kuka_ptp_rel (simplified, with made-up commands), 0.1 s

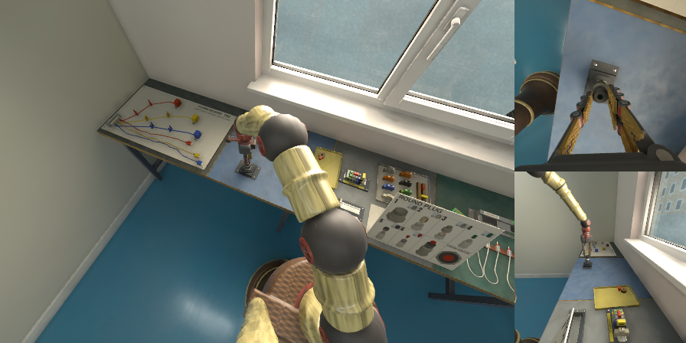R joints -45 49 26 64 0 41 117, 527 502 113, 0 -1 -100, 94 33 0, 31. Torso joints 378. Camera 37 224 1050, 42 19 -89, 41 -91 0

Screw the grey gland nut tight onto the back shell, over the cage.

PTP_REL {A1 -0.02, A2 0.04, A3 -0.01, A4 -0.08, A5 -0.05, A6 0.13, A7 12.29}
GRIP(22.0)
